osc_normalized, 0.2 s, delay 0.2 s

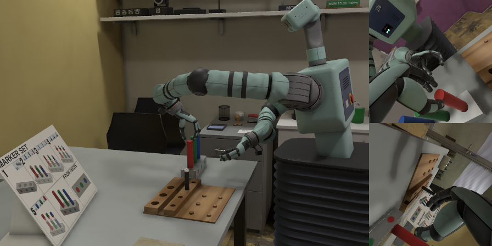R 389 130 96, 90 28 -34, -30 95 0, 44, tips 13 11 104, 20 67 105, 6 68 105. L 517 168 168, -3 0 -100, 92 39 -3, 24, tips 13 -19 104, 21 -56 106, 5 -56 105. Base. Camera -231 1541 610, 48 -85 -24, -88 -48 -3

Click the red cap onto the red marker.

[0.000, 0.000, 0.000, 0.000, 0.000, 0.000, -0.10, 0.000, 0.000, 0.000, 0.000, 0.000, 0.000, 0.000, 0.000, 0.000, 0.002, 0.002, 0.167, 0.004, -0.024, 0.000, 0.08, 0.000, 0.000, 0.000, 0.000, 0.000, 0.000, 0.000, 0.000, 0.000, 0.000, 0.000, 0.000]
